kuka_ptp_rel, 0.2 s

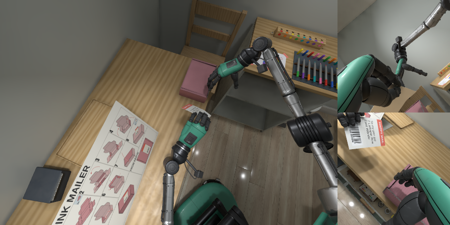R joints 78 41 -32 41 78 -99 -51, 591 -400 950, -26 7 -96, 65 75 -12, 96, tips 15 -12 123, 21 106 124, 4 106 126, -13 106 122, -28 104 102. L joints 42 2 -41 83 106 -33 -82, 528 -209 985, 32 -84 -45, 0 47 -88, 0, tips 15 -41 123, 21 -52 125, 4 -51 125, -12 -51 121, -28 -50 109. Torso joints 225. Base. Camera 468 46 1570, 27 -25 -93, -64 -77 2

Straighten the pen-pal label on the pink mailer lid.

R: PTP_REL {A1 0.60, A2 -0.35, A3 -0.18, A4 -1.63, A5 -0.20, A6 0.06, A7 -0.99}
L: PTP_REL {A1 0.25, A2 -0.38, A3 -0.17, A4 -0.60, A5 -0.12, A6 0.08, A7 -0.09}
L: GRIP(0.5)
SET_base({forward 1.1, left -11.4, turn_left 0.46})
